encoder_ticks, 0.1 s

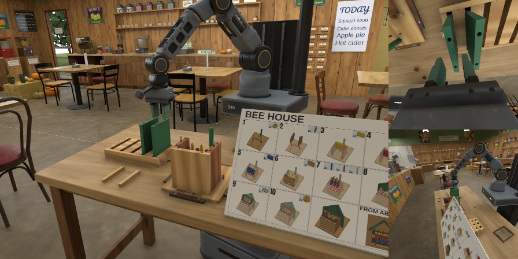R joints 20 37 98 1 44 -34, 511 -165 185, 0 1 -100, 23 -97 -1, 36. Torso joints 578. Base. Camera 1210 562 468, -74 -59 -33, -62 78 -3
2278,2475,3164,2054,2553,1659,36,578,0,0,2048

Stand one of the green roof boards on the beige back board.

2278,2486,3164,2054,2542,1659,36,578,0,0,2048
